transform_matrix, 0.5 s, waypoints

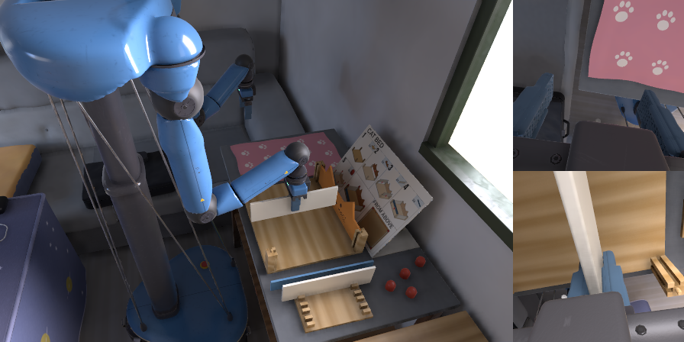R 406 -156 177, 3 -1 -100, -2 -100 1, 12. L 378 427 202, 0 0 -100, 0 -100 0, 94. Base. Camera 68 -931 1082, 19 72 -67, 97 -26 0
right matrix: 0.999 -0.021 0.030 0.406 -0.021 -1.000 -0.010 -0.156 0.031 0.010 -0.999 0.177; gripper: 0.012
left matrix: 1.000 0.001 0.004 0.378 0.001 -1.000 0.003 0.427 0.004 -0.003 -1.000 0.202; gripper: 0.094
base: 0.000 0.000 0.000

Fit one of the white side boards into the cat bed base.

right matrix: 0.999 -0.009 0.048 0.442 -0.009 -1.000 -0.002 0.034 0.048 0.002 -0.999 0.180; gripper: 0.000
left matrix: 1.000 0.001 0.004 0.378 0.001 -1.000 0.002 0.427 0.004 -0.002 -1.000 0.202
